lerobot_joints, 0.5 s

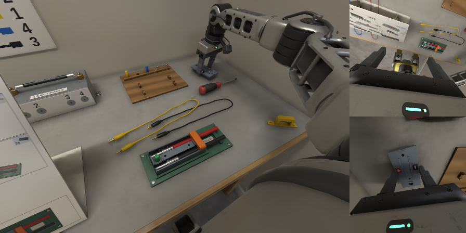R joints 88 50 -89 47 -89 80 -12, 573 -467 32, 15 3 -99, -16 99 0, 58. L joints 156 18 -113 80 -30 104 -123, 335 69 394, 0 0 -100, 0 -100 0, 110. Torso joints 340. Base. Head -30 47. Camera 109 -40 373, 59 -34 -73, -50 -86 0
{"right_j1.pos": 87.6, "right_j2.pos": 50.2, "right_j3.pos": -88.6, "right_j4.pos": 47.5, "right_j5.pos": -88.9, "right_j6.pos": 80.3, "right_j7.pos": -12.3, "right_grip.pos": 53, "left_j1.pos": 155.9, "left_j2.pos": 17.5, "left_j3.pos": -112.9, "left_j4.pos": 79.7, "left_j5.pos": -30.0, "left_j6.pos": 104.2, "left_j7.pos": -123.1, "left_grip.pos": 100, "t1.pos": 340.4, "forward.pos": 0.0, "left.pos": 0.0, "turn_left.pos": 0.0, "pan.pos": -30.3, "tilt.pos": 47.1}

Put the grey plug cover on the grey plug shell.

{"right_j1.pos": 92.9, "right_j2.pos": 63.1, "right_j3.pos": -87.9, "right_j4.pos": 81.4, "right_j5.pos": -88.4, "right_j6.pos": 86.3, "right_j7.pos": -7.7, "right_grip.pos": 44, "left_j1.pos": 155.9, "left_j2.pos": 17.6, "left_j3.pos": -112.9, "left_j4.pos": 79.8, "left_j5.pos": -30.0, "left_j6.pos": 104.2, "left_j7.pos": -123.1, "left_grip.pos": 100, "t1.pos": 340.5, "forward.pos": 0.0, "left.pos": 0.0, "turn_left.pos": 0.0, "pan.pos": -30.3, "tilt.pos": 47.0}
